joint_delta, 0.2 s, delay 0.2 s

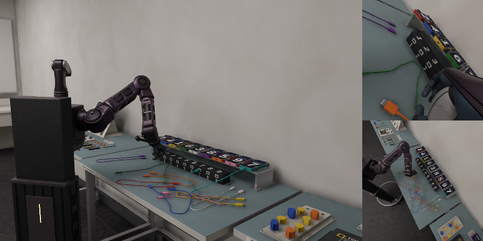R joints 130 27 118 137 -62 -66 -160, 260 -416 83, 0 0 -100, 97 -22 0, 8, tips 14 25 90, 15 54 91, 5 36 62, -9 33 55, -18 33 50. Torso joints 651. Base. Camera -1273 -814 569, 97 17 -17, 17 -98 1

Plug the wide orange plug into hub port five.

R441547565479562486455499t500500499i500500500m500500500r500500500l500500500 B500500500
